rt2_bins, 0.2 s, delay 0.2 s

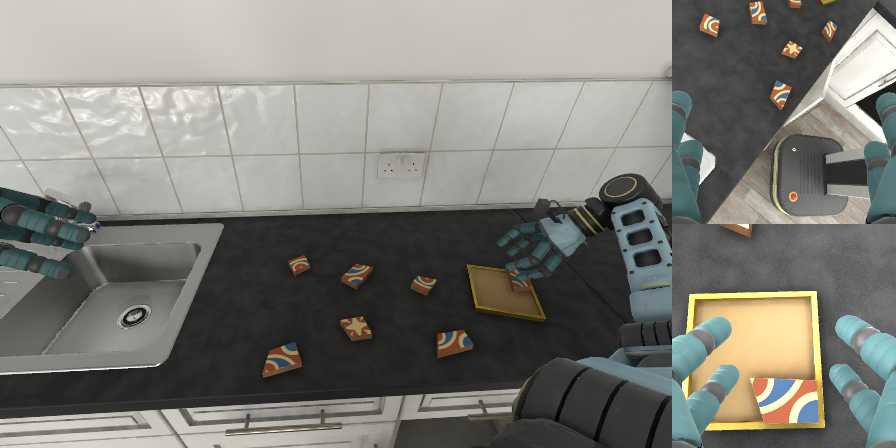R 286 -664 77, 48 40 -78, 64 -77 0, 65, tips 19 -41 131, 19 41 131, -19 40 131, -19 -40 131. L 518 22 310, -21 -75 -63, -94 -3 35, 112, tips 19 66 131, 19 -66 131, -19 -66 131, -19 66 131. Base. Camera 123 -55 520, 65 -49 -58, -60 -80 0

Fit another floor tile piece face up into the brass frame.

0 141 142 128 129 127 99 106 128 128 128 128 128 128 128 128 128 128 128 128 128 128 128 128 128 128 0 128 128 128 128 128 128 128 128 128 128 128 128 128 128 128
